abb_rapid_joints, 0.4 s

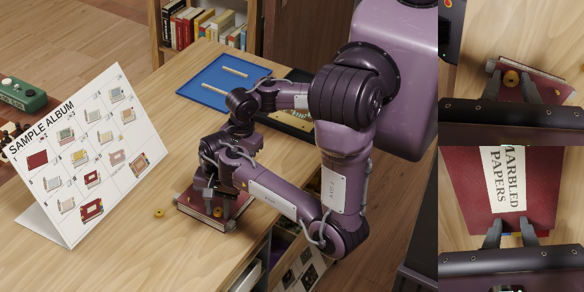R joints 9 -2 -22 79 -39 -87 -29, 434 -35 50, 0 0 -100, 100 0 0, 30. L joints -10 2 -12 99 -13 -90 -50, 386 141 55, -1 0 -100, 96 27 -1, 33. Torso joints 926. Base. Camera -229 1032 1204, 43 -62 -65, -83 -56 0
T_ROB_R: MoveAbsJ [8.6,-1.6,-22.5,79.4,-39.0,-87.3,-28.7], vmax, fine, tool0;
T_ROB_R: g_MoveTo 29.7;
T_ROB_L: MoveAbsJ [-9.7,1.8,-11.6,99.4,-12.9,-89.8,-49.5], vmax, fine, tool0;
T_ROB_L: g_MoveTo 33.2;
Set_torso [925.9];
Set_base [0.0,0.0,0.0];

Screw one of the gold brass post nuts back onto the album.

T_ROB_R: MoveAbsJ [8.7,-1.5,-22.7,79.1,-38.9,-87.0,-28.6], vmax, fine, tool0;
T_ROB_L: MoveAbsJ [-9.3,3.0,-17.4,99.3,10.7,-89.7,-16.3], vmax, fine, tool0;
Set_base [0.0,-0.1,0.0];
